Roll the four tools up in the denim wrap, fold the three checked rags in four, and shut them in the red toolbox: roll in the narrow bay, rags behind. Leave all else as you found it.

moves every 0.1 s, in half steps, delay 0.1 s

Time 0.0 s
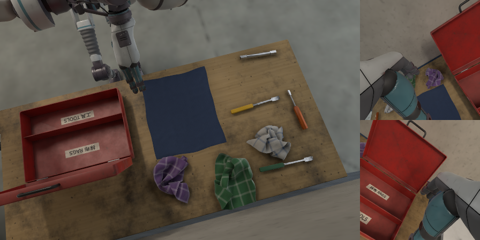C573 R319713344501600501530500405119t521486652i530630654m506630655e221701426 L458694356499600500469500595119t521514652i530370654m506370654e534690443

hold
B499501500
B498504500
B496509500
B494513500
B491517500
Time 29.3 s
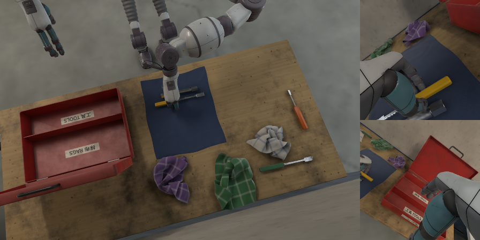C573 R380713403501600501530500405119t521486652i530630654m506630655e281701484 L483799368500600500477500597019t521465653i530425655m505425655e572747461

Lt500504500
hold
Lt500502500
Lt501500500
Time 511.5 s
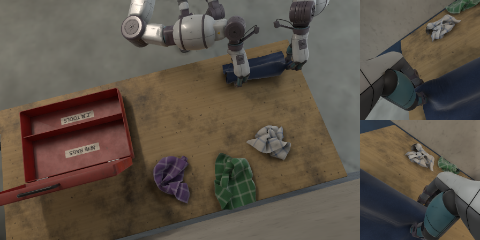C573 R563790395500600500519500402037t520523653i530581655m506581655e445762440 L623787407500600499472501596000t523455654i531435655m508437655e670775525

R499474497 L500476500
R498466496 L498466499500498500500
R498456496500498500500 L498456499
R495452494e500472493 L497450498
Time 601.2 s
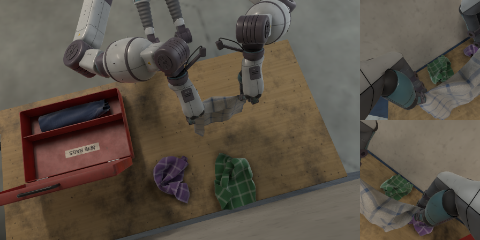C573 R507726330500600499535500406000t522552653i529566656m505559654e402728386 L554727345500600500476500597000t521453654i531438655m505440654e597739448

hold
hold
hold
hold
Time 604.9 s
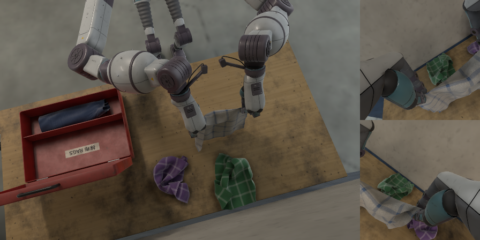C573 R508740323501600500535500406000t522552653i529566656m505559654e400736386 L556741338500600500474500597000t521453654i531438655m505440654e598747450

R486554549e464532507 L484554547
R484552547 L485550546
R486550549 L486550549
R486548549 L486548549
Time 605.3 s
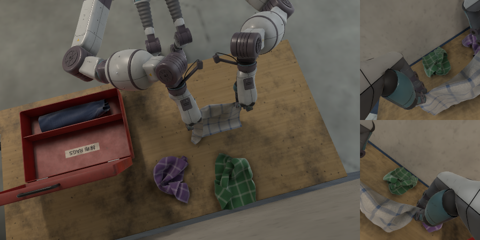C573 R506749332501600499535499406000t522552653i529566656m505559654e394741388 L553750347500600499474501597000t521453654i531438655m505440654e602754455

R486550549 L486552549e522532535
R484552547 L484552547
R486550549 L484550547
R484548547 L484550547
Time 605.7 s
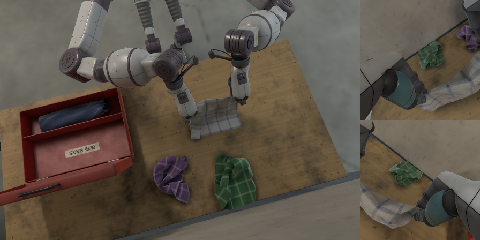C573 R503759342501600500535499406000t522552653i529566656m505559654e387748390 L550760357500600499474501597000t521453654i531438655m505440654e606761462

R486550549 L486550549
R486550549e474522513 L485550550
R485550550e474520513 L483550549
R485546550e474520513 L485546550
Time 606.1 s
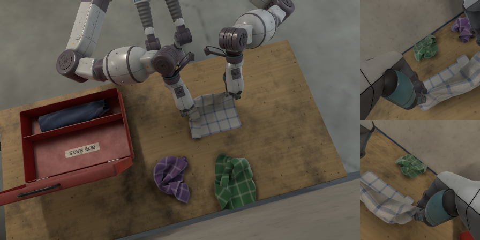C573 R500770352501600500535500406000t522552653i529566656m505559654e381755393 L547771367500600500474500597000t521453654i531438655m505440654e609768469

R484548552 L484546552502500501500
R485544553 L484546552
R485546553 L484546552
R485546553 L484546552e513520538
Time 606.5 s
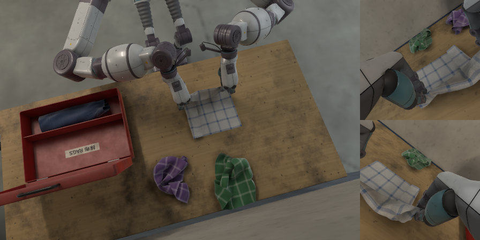C573 R496779362501600500535500406000t522552653i529566656m505559654e375760396 L544780377500600500474500597000t521453654i531438655m505440654e612774476

R485546553 L484546552e514518539
R482544554 L482544554
R482542554 L481542555
R485536550 L485534550
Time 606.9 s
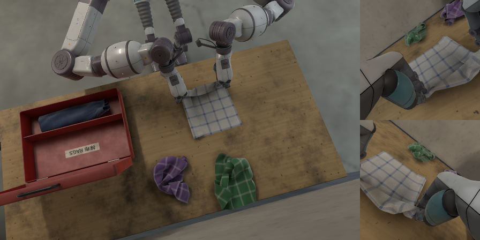C573 R493788373501600500535500406000t522552653i529566656m505559654e370765400 L540790388500600500474500597000t521453654i531438655m505440654e614778484

R488528545e486510510 L487528544
R490520532 L490520532
R494512520 L494514520
L496506509
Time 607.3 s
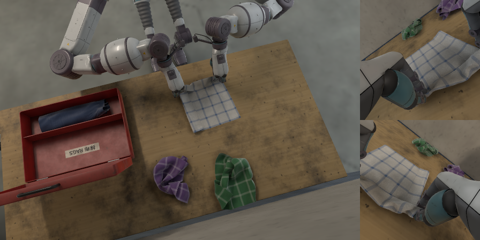C573 R490795382501600500535500406000t522552653i529566656m505559654e367767402 L537796397500600500474500597000t521453654i531438655m505440654e616782490

hold
R500500500 L500500500
hold
hold
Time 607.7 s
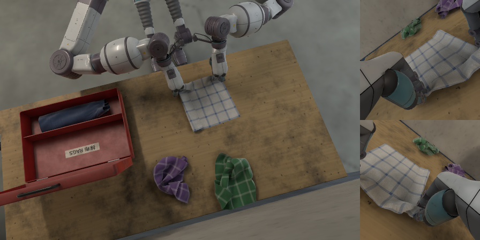C573 R490795384501600500535500406000t522552653i529566656m505559654e366768402 L537796398500600500474500597000t521453654i531438655m505440654e616782490

Rt504532485m501491494
Rt502520491i500487495m501499497
Rt501497498i501507500m500517501
Rt500479500i501511498m501520501
Rt500477500i501519499m501524501
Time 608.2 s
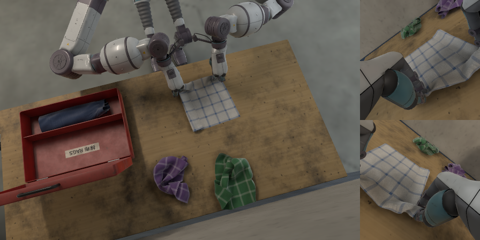C573 R490795384501600500535500406000t521552653i529568656m505563653e366768402 L537796398500600500474500597000t521453654i531438655m505440654e616782490

Rt500479501
Rt500492500i500509500m500507500
Rt500499500i500502500
hold
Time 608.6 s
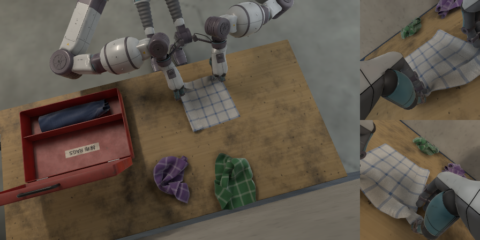C573 R490795384501600500535500406037t521529653i530586655m506586654e366768402 L537796398500600500474500597000t521453654i531438655m505440654e616782490

R499500502
hold
R496500502
R496500502
R496500502
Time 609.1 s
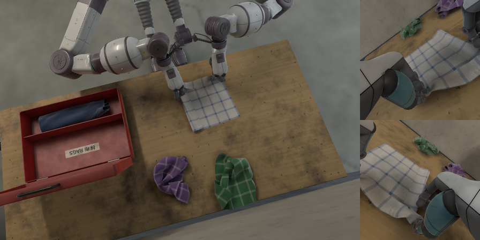C573 R489795384501600500535500406035t521530653i530586655m505586655e366768403 L537796398500600500474500597000t521453654i531438655m505440654e616782490

hold
R499500502
hold
hold
hold
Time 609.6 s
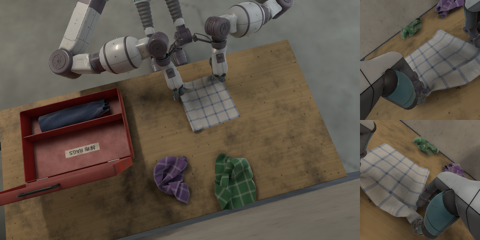C573 R489795384501600500535500406035t521530653i530586655m505586655e366768403 L537796398500600500474500597000t521453654i531438655m505440654e616782490

R496496499
R493492500
R490484500
R486476500
R481468499
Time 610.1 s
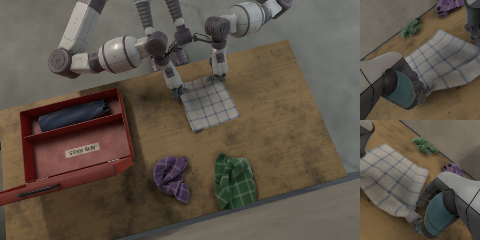C573 R488794384501600500535500406035t521530653i530586655m505586655e365767403 L537796398500600500474500597000t521453654i531438655m505440654e616782490

R478464500
R477462501
R476464500
R474464499e481472504
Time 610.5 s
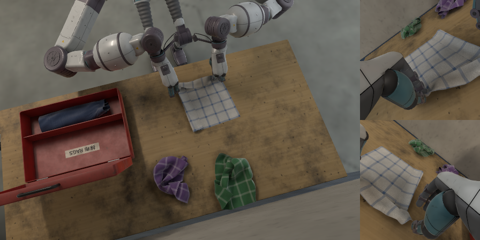C573 R483787384501600500535500406035t521530653i530586655m505586655e361764404 L537796398500600500474500597000t521453654i531438655m505440654e616782490

R476464500
R477466501
R480472501
R486480500
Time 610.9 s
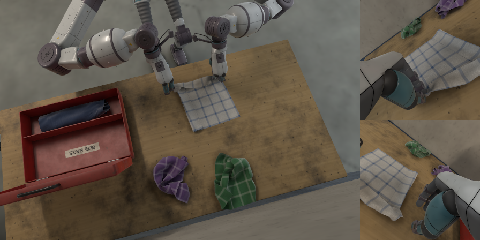C573 R478780384501600500535500406035t521530653i530586655m505586655e357759405 L537796398500600500474500597000t521453654i531438655m505440654e616783490

R493488500
hold
hold
R500500500
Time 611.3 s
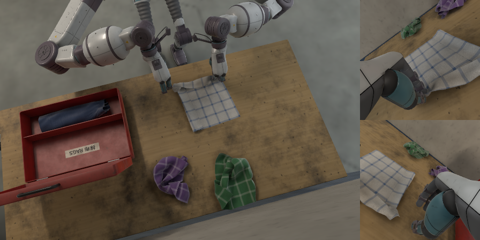C573 R476777384501600500535500406035t521530653i530586655m505586655e356757405 L537796398500600500474500597000t521453654i531438655m505440654e616783490

hold
Lt505466485i498522490m502509495
Lt503476490i498512494m501502497
Lt502497497i500492501m500488500
Lt501512499i500483500m499481500
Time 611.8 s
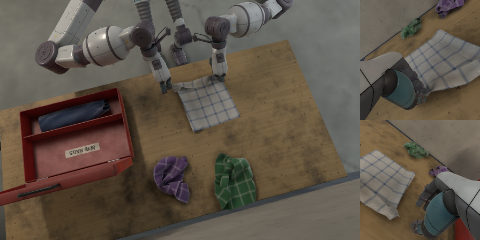C573 R476777384501600500535500406035t521530653i530586655m505586655e356757405 L537796398500600500474500597000t520452653i529435655m506436654e616783490

Lt502516500i500482500
Lt501516501i500484499m500487500
Lt500507501i500493500m500494501
Lt500501501i500499500
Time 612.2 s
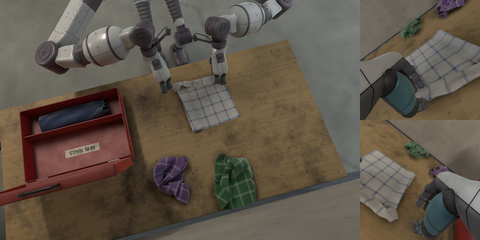C573 R476777384501600500535500406035t521530653i530586655m505586655e356757405 L537796398500600500474500597029t522467653i530416655m506418654e616783490

hold
L499500502t500499500
hold
L499500504
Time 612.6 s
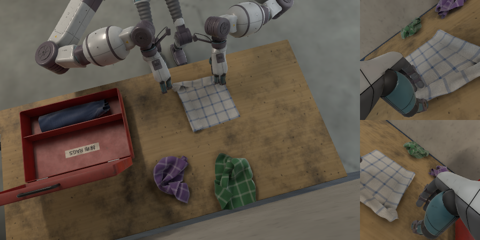C573 R476777384501600500535500406035t521530653i530586655m505586655e356757405 L537796399500600500474500597028t522466654i530418655m506418655e616783490

hold
hold
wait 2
R505500493t500504500i500497500m500496500 L500496500t500499500i500501500m500501500
R509502487t500503500i500498500m500499500 L500492500
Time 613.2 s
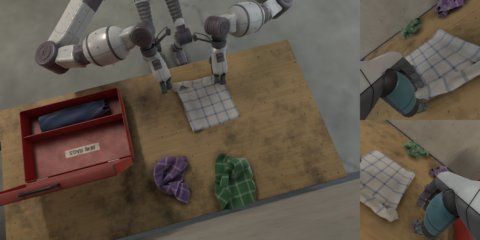C573 R476777384501600500535500406035t521530653i530586655m505586655e356757405 L537796399500600500474500597028t522466653i530418655m506418655e616783490

R521504476t501513497i500492498m500496498 L501484498
R532504464t500501500i500498500m500498500 L504476498e505484493
R542504454t500504499i500497499m500498499 L505470496e506480492
R545506449t501510497i500493498m500496499 L508470491
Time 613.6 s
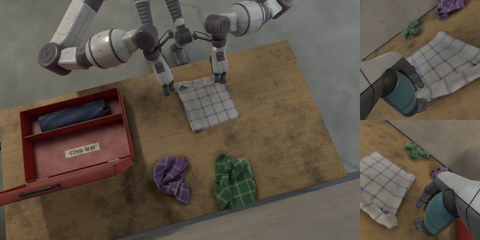C573 R480777380501600501535500406022t522538652i530580654m506582653e360758403 L537793399500600500474500597027t522465653i530419655m506418655e616781489

R549510446500502500500t500497501i500502501m500501501 L514474476
R554512447t500503500i500498500m500499500e556502475 L520480460502500501500
R558514448500502500500t499492503i500505502m500501502 L529488444
R560516449502502501500m500500501 L535494432502498501500
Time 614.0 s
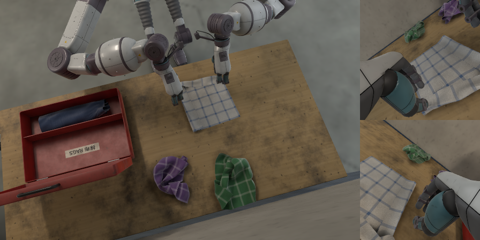C573 R490779369500600501534501406021t522539652i530580654m505581654e370759398 L539788395500600501474499597026t522465653i530419655m506418655e616778486

R559516450502504501500i500502501 L538498427502496501500
R559518450t500498500 L538498424e489488473
R560518452500504500500 L538498424500498500500e489486473
R559518453 L540498425500496500500e488488472
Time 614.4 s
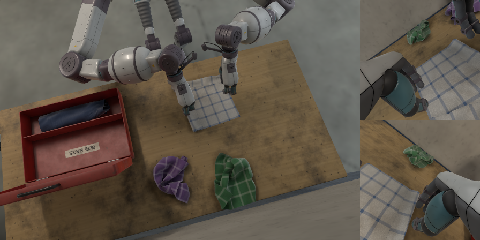C573 R503782359499600503532503405026t521535654i530581655m505581655e383761394 L547787380499600503473497596026t522465653i530419655m506418655e614776481

R555518455500504500500 L539500430e487492474
R550524459 L543502435500498500500e490492479
R542532468 L545506446e496494488
R531538476 L546510459e499496497
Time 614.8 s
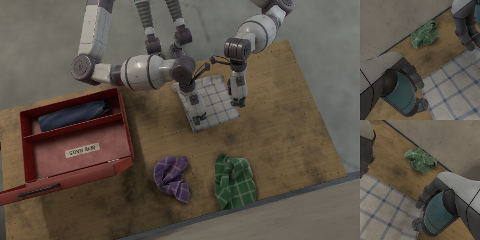C573 R514786350499600504530505405026t521535653i530581655m505581655e396761391 L555787366498600504471496596026t522465653i530419655m506418655e611774476

R520540485 L539512471
R512538489 L532514481
R505536493 L520516489
R501526496 L512514494
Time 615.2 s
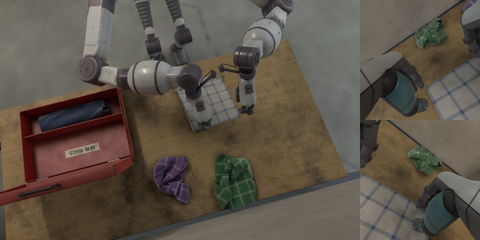C573 R519795346499600504530504405026t521535653i530581655m505581655e400766391 L564790359498600504471496596026t522465653i530419655m506418655e612774476

R497516498 L504510498
R497510501 L500506500
hold
R500502500
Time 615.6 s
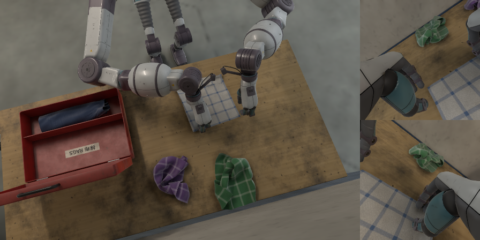C573 R519798345499600504530504405026t521535653i530581655m505581655e399767392 L565791358498600503471496596026t522465653i530419655m506418655e612774476

hold
hold
R496500499
R489500498e491492499 L498502499
R480500494
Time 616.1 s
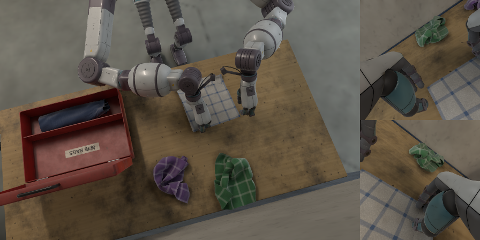C573 R519798345499600504530504405026t521535653i530581655m505581655e399767392 L565791358498600503471496596026t522465653i530419655m506418655e612774476

R472498491 L496504499
R465498488 L494504498
R462498488 L492504497501498498500
R460500487 L492502497
